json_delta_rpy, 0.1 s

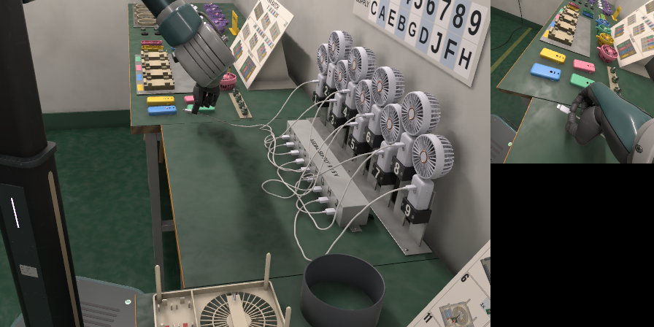R 348 -274 846, -19 23 -95, 97 21 -14, 0, tips 18 37 106, 19 52 108, 7 45 65, -10 42 58, -22 41 53. Base. Camera -937 -695 1470, 85 17 -51, 22 -97 4

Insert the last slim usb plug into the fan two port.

{"arm": {"position": {"x": 0.6, "y": -9.0, "z": 4.9}, "rotation": {"roll": -0.1, "pitch": 4.7, "yaw": -7.2}, "thumb": {"thumb_x": 0.0, "thumb_y": 0.0, "thumb_z": -1.0}}}
